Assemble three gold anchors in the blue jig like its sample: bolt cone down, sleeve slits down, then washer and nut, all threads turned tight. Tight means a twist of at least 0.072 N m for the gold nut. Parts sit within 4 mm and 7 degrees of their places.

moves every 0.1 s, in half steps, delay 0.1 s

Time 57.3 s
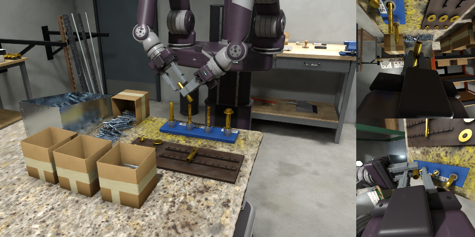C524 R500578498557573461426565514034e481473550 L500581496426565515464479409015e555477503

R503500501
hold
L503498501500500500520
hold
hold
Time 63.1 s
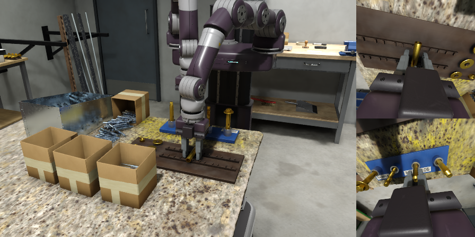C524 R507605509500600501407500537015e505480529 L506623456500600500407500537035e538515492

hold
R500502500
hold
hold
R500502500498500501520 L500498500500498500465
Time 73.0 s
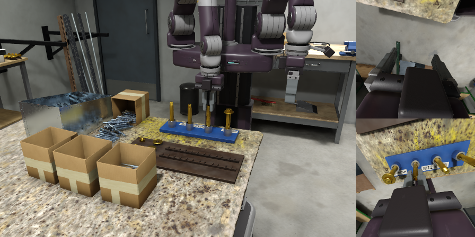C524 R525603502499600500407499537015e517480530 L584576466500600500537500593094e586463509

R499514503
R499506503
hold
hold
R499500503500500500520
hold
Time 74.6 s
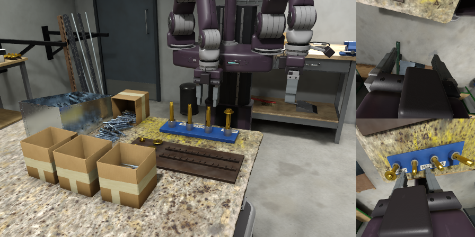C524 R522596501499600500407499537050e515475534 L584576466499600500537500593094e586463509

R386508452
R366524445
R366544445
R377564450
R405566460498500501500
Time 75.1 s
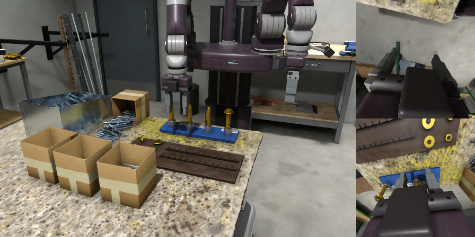C524 R493601488500600501407500537050e495483525 L583576466500600500537500593094e586463509

R439550477
R468528491
R488510498
hold
hold
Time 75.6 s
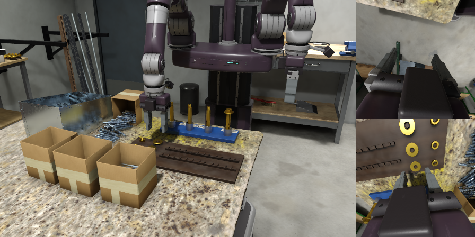C524 R478612482501600500407500537050e485495519 L583576466500600500537500593094e586463509

hold
hold
hold
hold
R501498502
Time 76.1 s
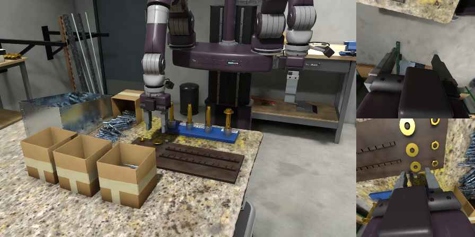C524 R478612482500600500407500537050e486495519 L583576466500600500537500593094e586463509

hold
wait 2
R501506502
R501514504
R500526504
R499538503
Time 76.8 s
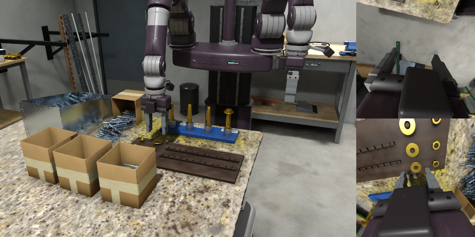C524 R478615482500600500407500537050e486496519 L583576466500600500537500593094e586463509

R499544503
R500542500
R500530500
R501516502498500501480
R500506504
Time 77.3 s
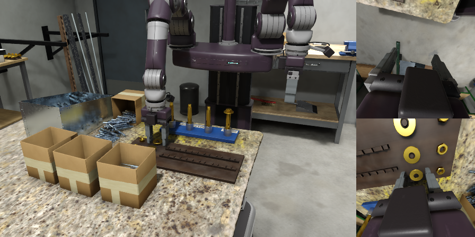C524 R478625482500600500407500537050e485505516 L583576466500600500537500593094e586463509

R499500503500500500500
hold
R499496503
R501486502
R501468502500500500490
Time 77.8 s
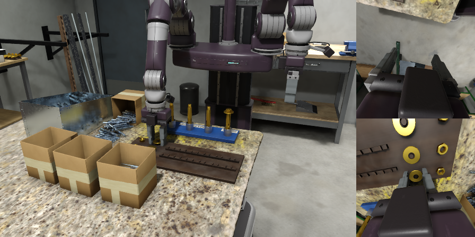C524 R478625482500600500407500537035e485506515 L583576466500600500537500593094e586463509

R500438504
R503412507
R518396512
R536396520
R566418532
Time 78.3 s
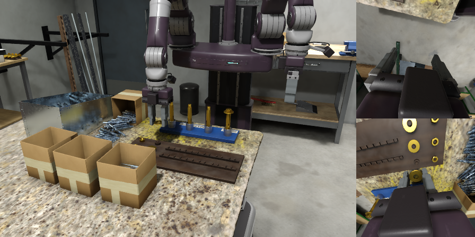C524 R481604483500600499407500537035e487490522 L583576466500600500537500593094e586463509

R594446542
R613470552
R622490557
R619500556
R608502550
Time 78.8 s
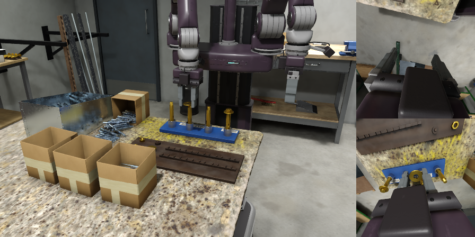C524 R508594495499600500407499537035e504476531 L584576466500600500537500593094e586463509

R582506539
R554512528
R528514517
R509510507
R501504504
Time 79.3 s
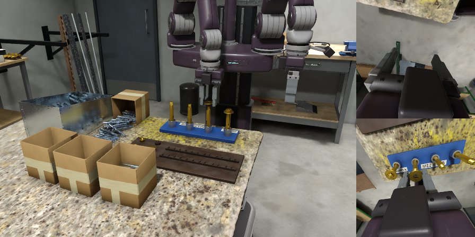C524 R525597502499600500407499537035e516476534 L584576466500600500537500593094e586463509

R499500503
hold
hold
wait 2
R499504503501500502500
R498508501501500504500
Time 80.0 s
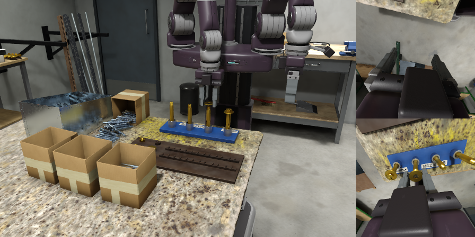C524 R525597502499600500407499537035e516477534 L584576466500600500537500593094e586463509

R498508501500500506500
R499506503500500506500
R499506503
R498506501
R496508501
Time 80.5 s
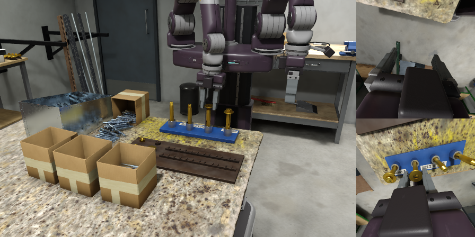C524 R525600502495600501407495537035e518479532 L584576466500600500537500593094e586463509

R497510503
R499510503
R501510502
R501506502
R499502503
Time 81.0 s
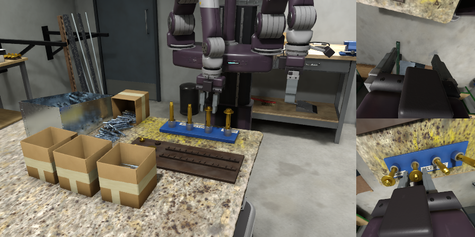C524 R525603502495600501407495537035e518481530 L584576466500600500537500593094e586463509

hold
hold
R499500503502500499515
hold
hold
hold
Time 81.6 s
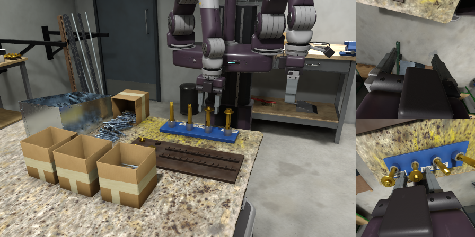C524 R524603502496600502407495537050e518482530 L584576466500600500537500593094e586463509

R499490503
R498480505
R497470503
R494462500
R478466489
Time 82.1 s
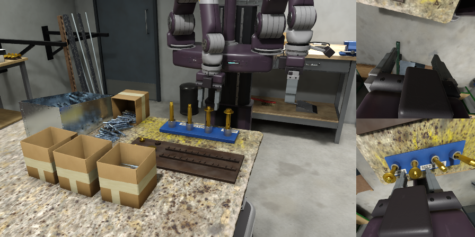C524 R524599502496600502407495537050e517479532 L584576466500600500537500593094e586463509

R451482474500500500500
R419494453499500498500
R390498434
R373508423497500499500
R368524421497500497500
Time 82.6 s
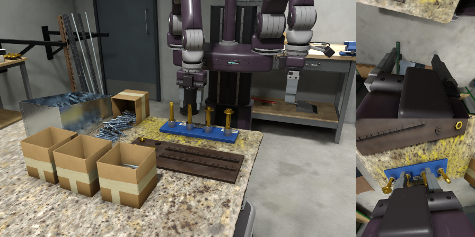C524 R504595489498600502407497537050e506478529 L584576466499600500537500593094e586463509

R376544426
R387566433496500500500
R410570447
R444552468
R473530485
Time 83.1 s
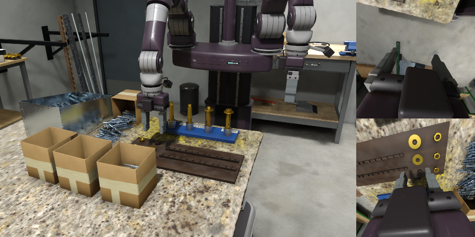C524 R475610472501600501407500537050e486498518 L583576466500600500537500593094e586463509

R490512497
hold
R501498502
R501498502500500500500
hold
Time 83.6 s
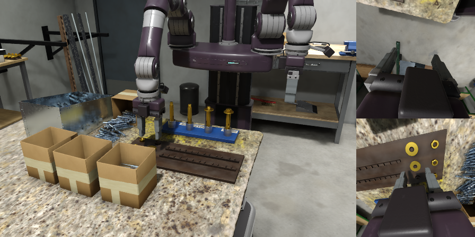C524 R473613470500600500407500537050e484502516 L584576466500600500537500593094e586463509

hold
hold
R501498502
R501502502
R500508500
R499518498
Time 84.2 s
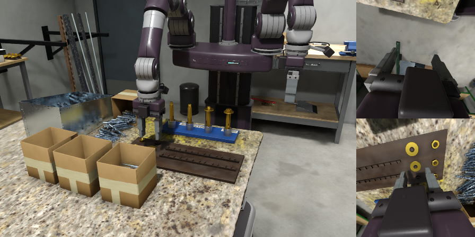C524 R473614470500600500407500537050e484503516 L584576466500600500537500593094e586463509

R500532500
R499540503
R498542501
R499536503
R501522502
